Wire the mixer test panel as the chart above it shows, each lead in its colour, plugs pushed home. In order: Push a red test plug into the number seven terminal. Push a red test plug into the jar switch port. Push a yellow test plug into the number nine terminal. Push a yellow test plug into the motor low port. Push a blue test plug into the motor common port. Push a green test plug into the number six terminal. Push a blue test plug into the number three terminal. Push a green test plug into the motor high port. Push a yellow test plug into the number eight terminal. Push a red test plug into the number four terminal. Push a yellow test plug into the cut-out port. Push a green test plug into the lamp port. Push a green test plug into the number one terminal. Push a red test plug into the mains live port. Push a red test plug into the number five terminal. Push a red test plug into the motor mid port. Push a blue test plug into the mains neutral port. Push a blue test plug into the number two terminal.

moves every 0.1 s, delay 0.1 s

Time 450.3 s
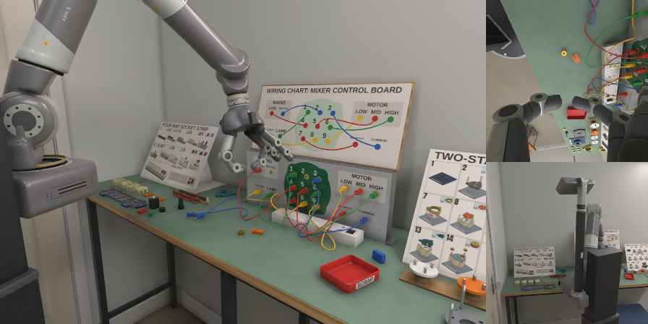C513 R501554462513598486589494546016t500479658i530625657m500519660r470624657e418427443

R484504511501518501500
R484504512500518501500
R484504512500518500500
R484505511500517500500
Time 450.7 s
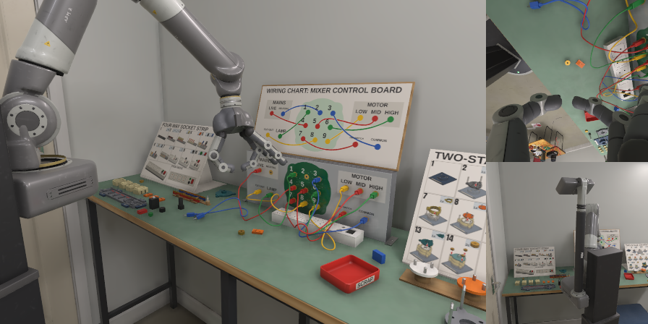C513 R494556466509598484597495522016t500479658i530625657m500519660r470624657e416427447

R484505511501517500500
R485506512501518500500
R486505513500518501500
R486506513500518501500
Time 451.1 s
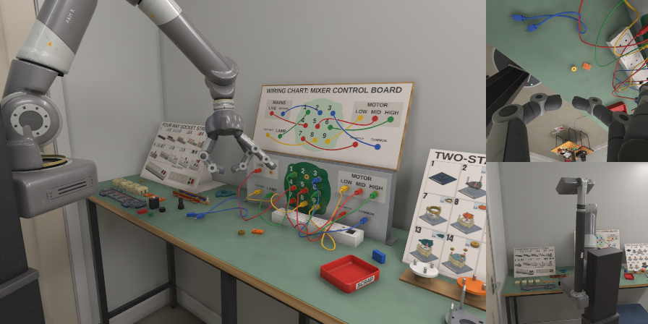C513 R486558472504598482599495491016t500479658i530625657m500519660r470624657e415427450

R485507513500517500500
R485507512500517500500
R486507512500518500500e503502506
R487508513500518500500
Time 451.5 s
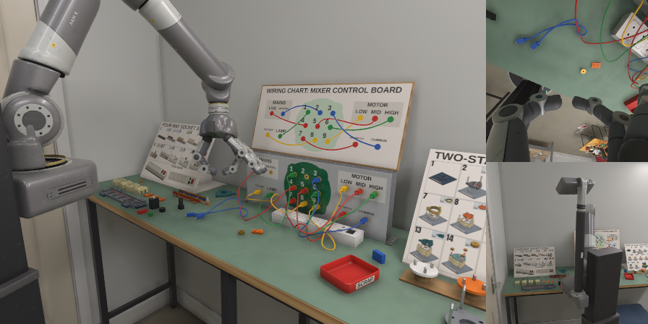C513 R481561477500598482594494467016t500479658i530625657m500519660r470624657e416428454

R488508513500518501500
R487509514500517501500
R488510514500517500500
R489511514500518500500
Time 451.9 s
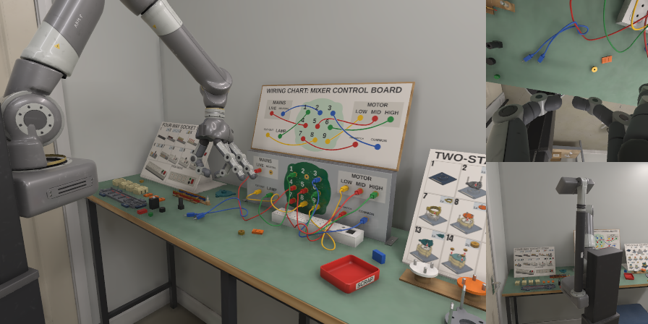C513 R475565483494598482581495442016t500479658i530625657m500519660r470624657e417430458

R489512514500518500500
R491514515500518500500
R492515516500517501500
R494519516500517501500
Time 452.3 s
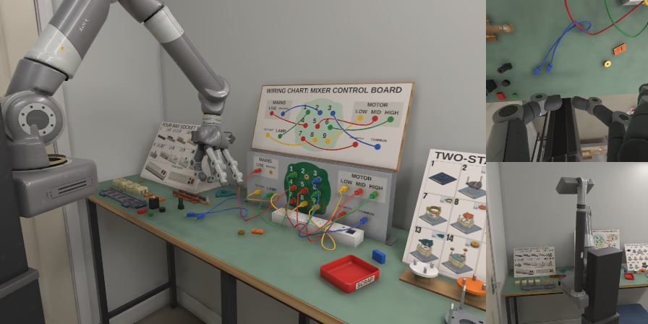C513 R470571490489598484562494422016t500479658i530625657m500519660r470624657e419434464

R495524517500517500500
R496530516501517500500
R496532514501515500500
R498521507500508500500
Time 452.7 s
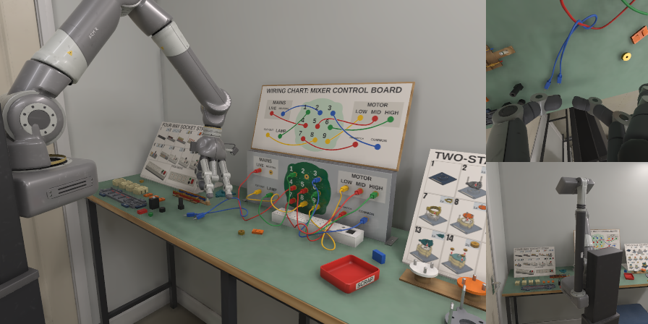C513 R468583497484598487539494408016t500479658i530625657m500519660r470624657e424441473

R499506502501502500500
hold
R500499499
hold
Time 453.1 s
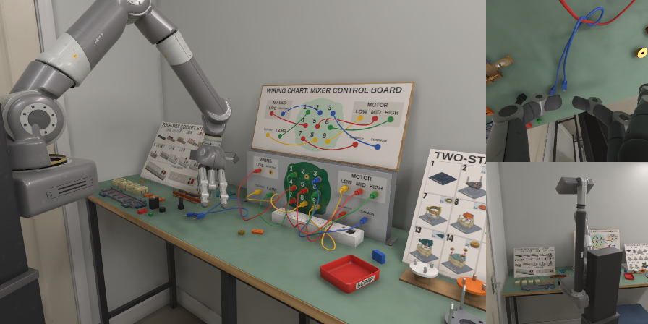C513 R467586498484598489535495406016t500479658i530625657m500519660r470624657e424442474

hold
R500510501500501500500
R500518502500502500500
R500514502
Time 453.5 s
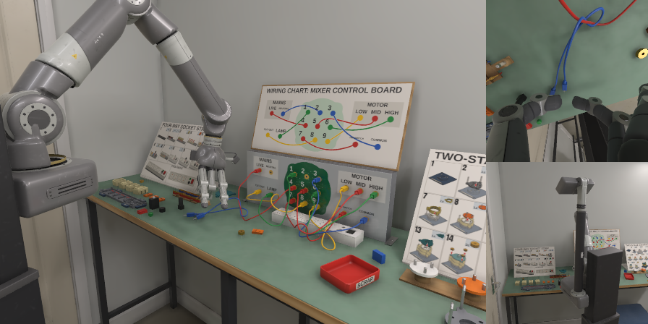C513 R467589498484598489534495406016t500479658i530625657m500519660r470624657e426445476

R500504500
hold
hold
R501507501499500501500
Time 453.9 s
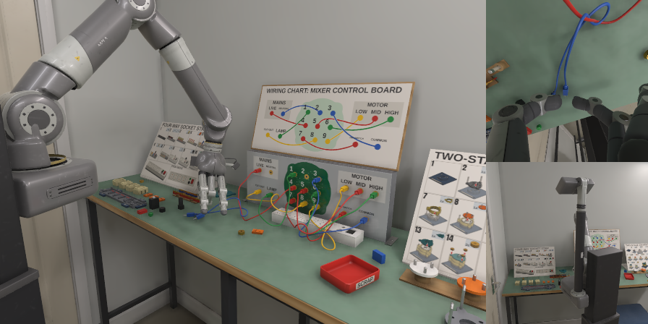C513 R467591498484598489533495406016t500479658i530625657m500519660r470624657e426445476

R501513501499499502500
R500516500
R499515500500500501500
R498512500
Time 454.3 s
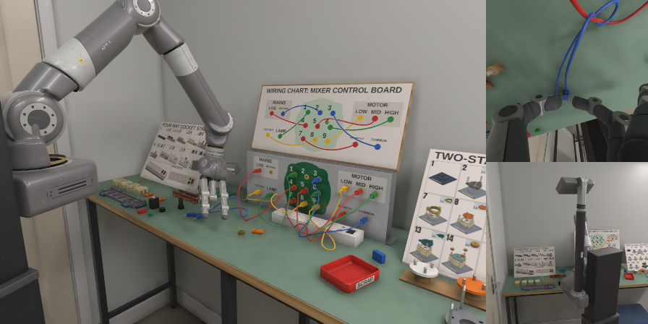C513 R467597499482598488534495406016t500479658i530625657m500519660r470624657e430450479

R498509499
hold
hold
R499500500
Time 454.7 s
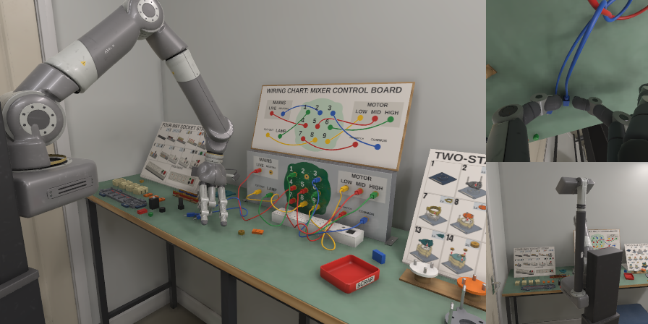C513 R467600498481597488534495406016t500479658i530625657m500519660r470624657e431451480

hold
R500500500t500503500m500496500
Rt500504500m500495500
hold
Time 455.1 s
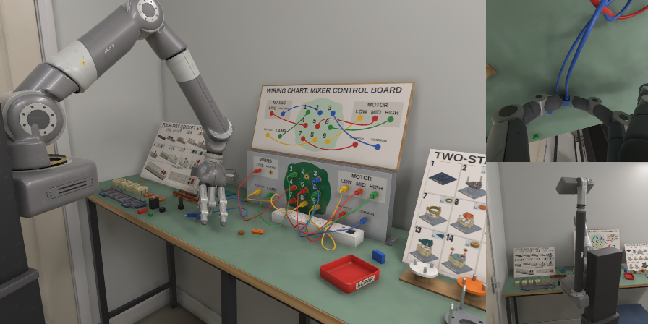C513 R466600498481597488534495406012t500481658i530625657m500516660r470624657e431451480

Rt500504500m500495500
Rt500504500m500495500
Rt500504499m500495500
Rt500501498m500497498
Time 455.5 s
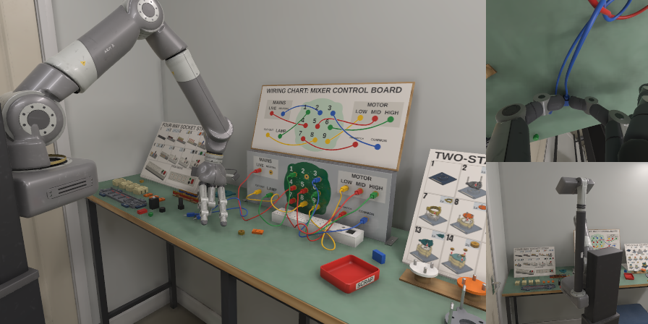C513 R467600498481597488534495406005t500484659i530625657m500512660r470624657e431451480

Rt500502497i500496504m500495496r500496504
Rt500504497i500493506m500492495r500494505
Rt500506497i500493506r500493506
R500499500i500496503m500492496r500495504
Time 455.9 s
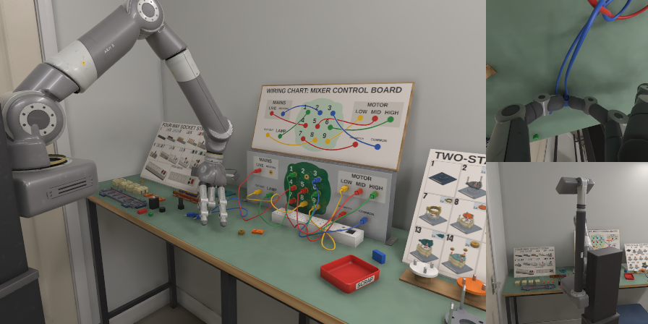C513 R467600498481597488534495406005t500484658i530620661m500512660r470620661e431451480

R500496500i500496503m500491496r500494505
R500491500t500507497i500496503m500490495r500495504e498494494
R501484499t500507496i500495504m500489494
R502479498
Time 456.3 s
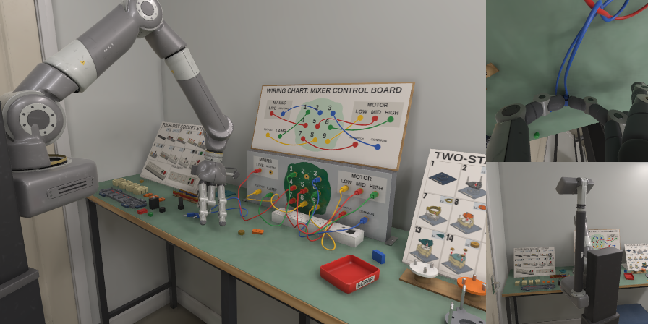C513 R467597498481598488534495406004t500484658i530615665m500512660r470614666e430448477

R501472498t500508495i500496502m500488493r500499501
R502466497
R503461495t500509495i500498501m500486492
R504457493i500496503r500501499
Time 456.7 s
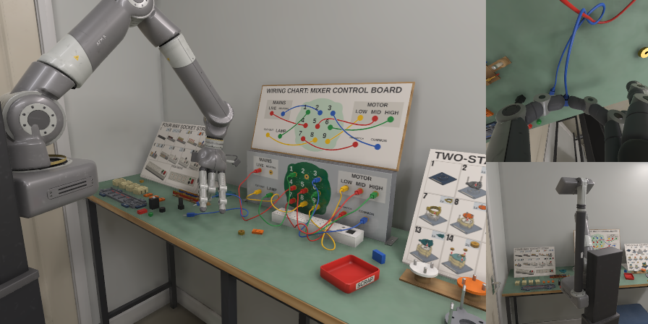C513 R468581497482598488534495406004t500484658i530610668m500512660r470613667e423440471

R504456492t500510494i500495503m500485491r500501499
R503458492
R503462493t500511493i500496502m500484490r500501499
R503467494
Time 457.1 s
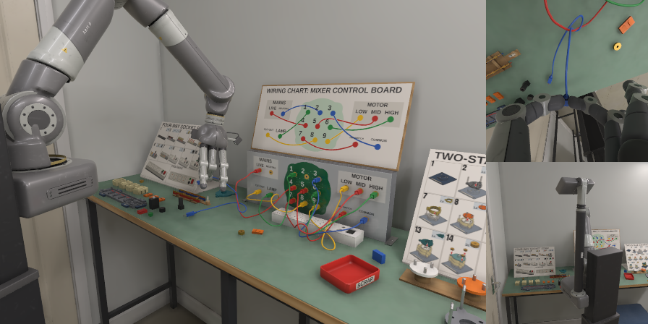C513 R469563493482598488534495406004t500484659i530605671m500512660r470610669e416432463

R503475496t500512493i500497502m500482490r500502499
R502482497
R501490498t500513492i500497502m500481488r500502499
hold
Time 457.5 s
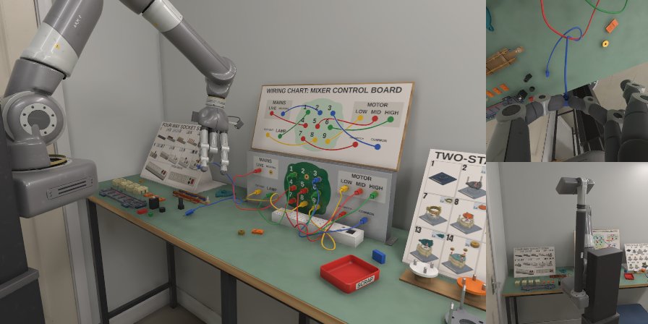C513 R470554492482598488534495406004t500484659i530602673m500511660r470611668e413430459

Rt500514491i500496502m500480487r500498501
hold
Rt500515490i500497501m500479486
Ri500507496m500478485r500505496
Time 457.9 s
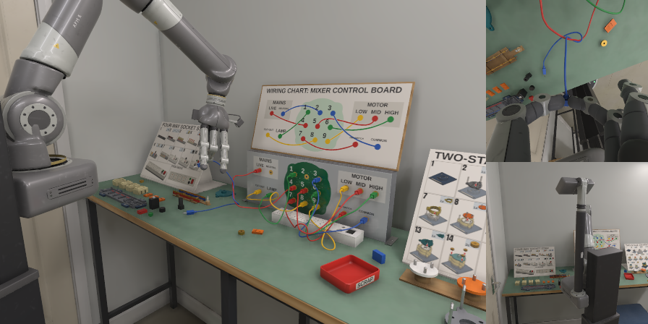C513 R470554492481597488534495406004t500484659i530599675m500511660r470605672e413430459

Ri500513492r500505497
Ri500513492
Ri500513492r500505497
Ri500512491r500505496
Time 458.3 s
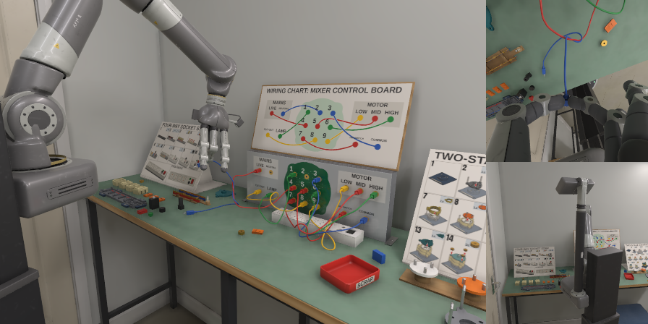C513 R470554492481597488534495406004t500484659i530610668m500511660r470608670e413430459

Ri500512491r500505496
Ri500510492r500507495
Rr500510492
hold
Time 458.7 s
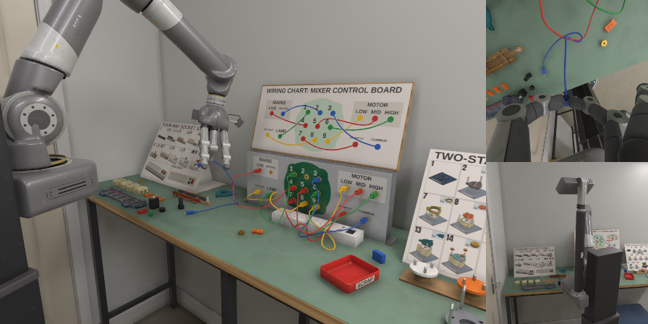C513 R470554492481597488534495406004t500484659i530625656m500511660r470615665e413430459

hold
R499491498499499501500
R498481495499498502500
R498477494499498503500
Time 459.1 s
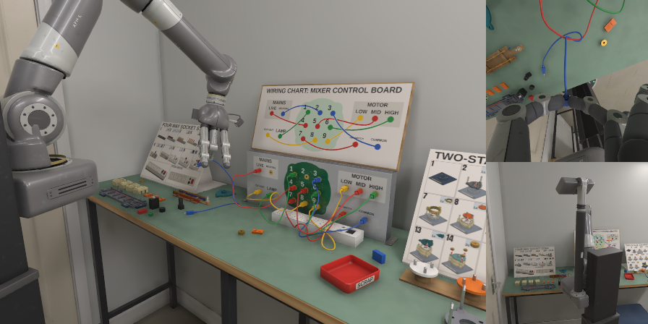C513 R470551491480597487535495407004t500484659i530625657m500511660r470616664e412429458

R497477493499498503500
R498476494499498503500
R497476494499498503500
R497476493498497503500
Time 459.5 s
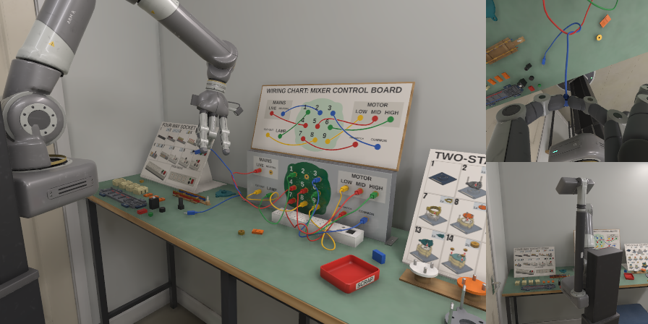C513 R469541488477596485538495408004t500484659i530625657m500511660r470616664e409426454

R498477493498497503500
R498476494499498503500
R497476494499498503500
R497476493498497503500
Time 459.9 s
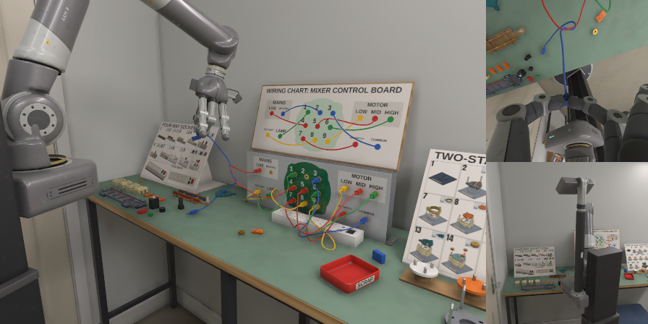C513 R467530485474595483542495409004t500484659i530625657m500511660r470616664e407425451

R498477493498497503500
R498477494498498503500
R497476493498498503500
R497476493499497503500
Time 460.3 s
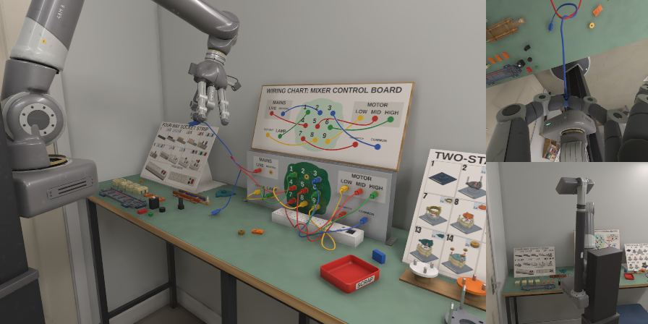C513 R466519482471594480545495411004t500484659i530625657m500511660r470616664e405423448

R497476494499497503500
R497477494498497503500
R498476494498497502500
R497476493499498502500
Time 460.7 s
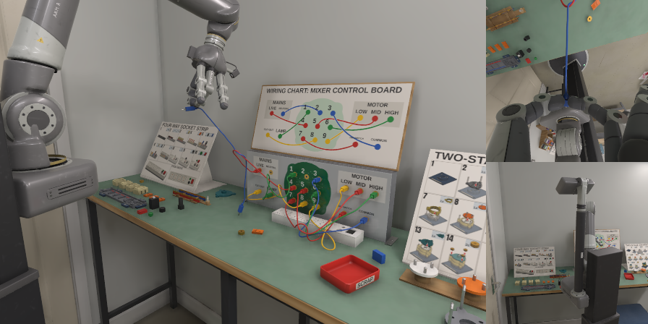C513 R465509479469592477550495413004t500484659i530625657m500511660r470616664e403422446

R497476493499498502500
R498478493499497502500
R498482495499497502500
R498490497
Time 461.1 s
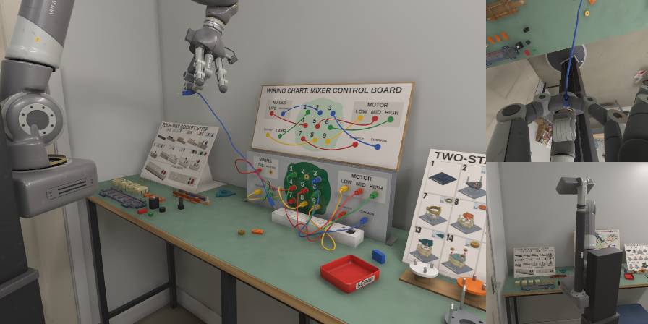C513 R464498476468591475553495415004t500484659i530625657m500511660r470616664e402422444

R500497499499500501500
hold
hold
hold
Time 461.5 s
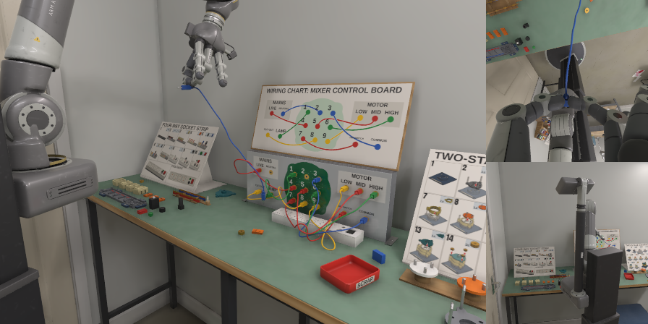C513 R464497476467591474554495416004t500484659i530625657m500511660r470616664e402422444

hold
hold
hold
hold
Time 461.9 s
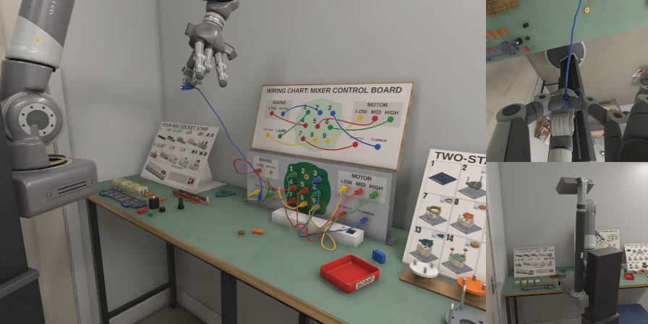C513 R464497476467591474554495416004t500484659i530625657m500511660r470616664e402422444

hold
hold
hold
hold
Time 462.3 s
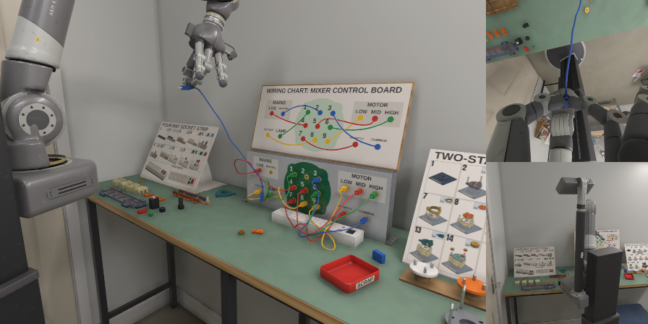C513 R464497476467591474554495416004t500484659i530625657m500511660r470616664e402422444

hold
hold
hold
hold
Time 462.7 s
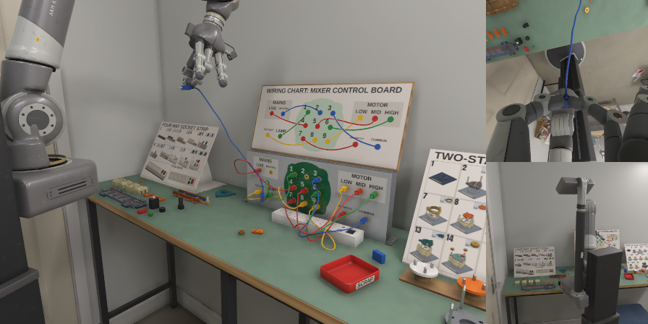C513 R464497476467591474554495416004t500484659i530625657m500511660r470616664e402422444

hold
R499499500499500501500
R499493499496500506500
R500486498492500512500
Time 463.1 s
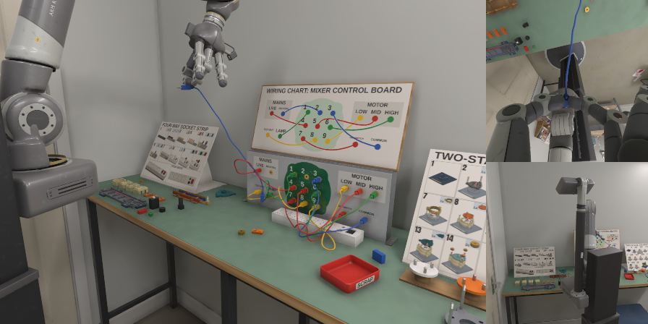C513 R463496475465590472554495416004t500484659i530625657m500511660r470616664e404423446

R501485499491501514500
R500488499492501513500e524511512
R498493499495500508500e517507505
hold
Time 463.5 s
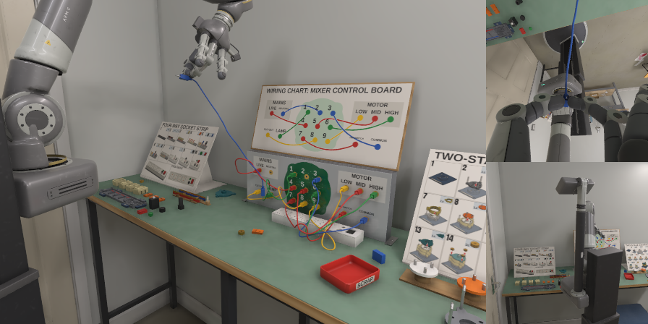C513 R463490475450578463554494416004t500484659i530625657m500511660r470616664e413427451

hold
R500500500500500501500
hold
R500500500
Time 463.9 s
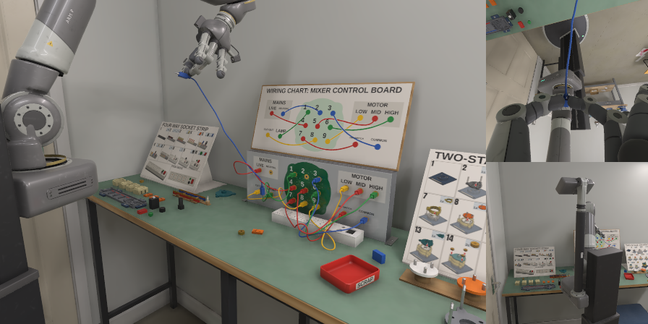C513 R463490475449577462554495416004t500484659i530625657m500511660r470616664e413427451

hold
hold
hold
R500498500
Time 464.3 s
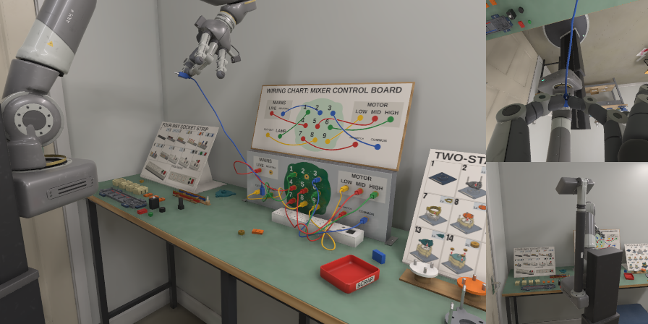C513 R463490475449577462554495416004t500484659i530625657m500511660r470616664e413427451

R500494500e500494500
R500488500e500487500
R500482500e500481500
R500477500e499479499
